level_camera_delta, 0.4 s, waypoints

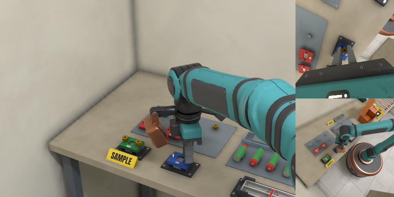R 74 761 966, 0 100 0, 13 0 -99, 17. Camera 806, -2 51 86, 100 4 0

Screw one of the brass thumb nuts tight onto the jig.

R500501500500615500492
